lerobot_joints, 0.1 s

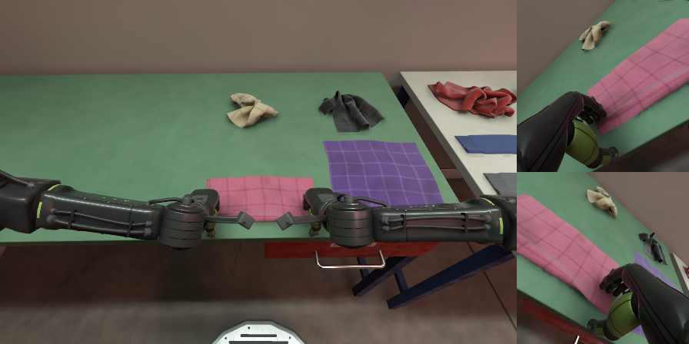R joints 64 46 -99 129 19 -80 93, 393 -128 844, 3 1 -100, 100 2 3, 54, tips 15 12 124, 21 81 125, 4 81 125, -13 82 121, -27 83 109. L joints 70 40 -106 128 21 -84 101, 390 114 841, 2 1 -100, -100 -3 -2, 54, tips 15 -12 125, 21 -82 125, 4 -81 125, -12 -82 121, -28 -84 109. Torso joints 441. Base. Head 0 52. Camera 98 0 1404, 62 0 -78, 0 -100 0
{"right_j1.pos": 63.9, "right_j2.pos": 46.0, "right_j3.pos": -98.9, "right_j4.pos": 128.9, "right_j5.pos": 18.7, "right_j6.pos": -79.6, "right_j7.pos": 93.0, "right_grip.pos": 56, "right_thumb_x.pos": 14.8, "right_thumb_y.pos": 12.1, "right_thumb_z.pos": 124.5, "right_index_x.pos": 20.7, "right_index_y.pos": 81.0, "right_index_z.pos": 125.4, "right_middle_x.pos": 4.1, "right_middle_y.pos": 81.0, "right_middle_z.pos": 125.4, "right_ring_x.pos": -12.7, "right_ring_y.pos": 81.8, "right_ring_z.pos": 121.4, "right_little_x.pos": -27.3, "right_little_y.pos": 83.4, "right_little_z.pos": 109.2, "left_j1.pos": 69.5, "left_j2.pos": 40.1, "left_j3.pos": -105.7, "left_j4.pos": 127.7, "left_j5.pos": 20.9, "left_j6.pos": -84.2, "left_j7.pos": 101.1, "left_grip.pos": 56, "left_thumb_x.pos": 15.0, "left_thumb_y.pos": -12.1, "left_thumb_z.pos": 124.6, "left_index_x.pos": 21.0, "left_index_y.pos": -81.5, "left_index_z.pos": 125.5, "left_middle_x.pos": 3.9, "left_middle_y.pos": -81.2, "left_middle_z.pos": 125.1, "left_ring_x.pos": -12.1, "left_ring_y.pos": -82.1, "left_ring_z.pos": 121.3, "left_little_x.pos": -28.0, "left_little_y.pos": -84.1, "left_little_z.pos": 109.1, "t1.pos": 441.2, "forward.pos": 0.0, "left.pos": 0.0, "turn_left.pos": 0.0, "pan.pos": 0.2, "tilt.pos": 51.6}

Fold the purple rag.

{"right_j1.pos": 64.6, "right_j2.pos": 46.2, "right_j3.pos": -98.1, "right_j4.pos": 129.3, "right_j5.pos": 24.3, "right_j6.pos": -79.7, "right_j7.pos": 91.4, "right_grip.pos": 56, "right_thumb_x.pos": 15.0, "right_thumb_y.pos": 12.4, "right_thumb_z.pos": 124.4, "right_index_x.pos": 20.5, "right_index_y.pos": 81.2, "right_index_z.pos": 125.6, "right_middle_x.pos": 3.9, "right_middle_y.pos": 81.4, "right_middle_z.pos": 125.3, "right_ring_x.pos": -12.7, "right_ring_y.pos": 81.6, "right_ring_z.pos": 121.1, "right_little_x.pos": -27.2, "right_little_y.pos": 83.6, "right_little_z.pos": 109.1, "left_j1.pos": 69.8, "left_j2.pos": 40.1, "left_j3.pos": -104.5, "left_j4.pos": 128.2, "left_j5.pos": 26.0, "left_j6.pos": -84.3, "left_j7.pos": 99.9, "left_grip.pos": 57, "left_thumb_x.pos": 14.8, "left_thumb_y.pos": -11.5, "left_thumb_z.pos": 124.3, "left_index_x.pos": 21.1, "left_index_y.pos": -80.9, "left_index_z.pos": 125.8, "left_middle_x.pos": 3.9, "left_middle_y.pos": -81.3, "left_middle_z.pos": 125.4, "left_ring_x.pos": -12.4, "left_ring_y.pos": -81.4, "left_ring_z.pos": 121.3, "left_little_x.pos": -27.9, "left_little_y.pos": -83.5, "left_little_z.pos": 109.3, "t1.pos": 441.1, "forward.pos": -0.1, "left.pos": 0.0, "turn_left.pos": 0.0, "pan.pos": 0.2, "tilt.pos": 51.6}
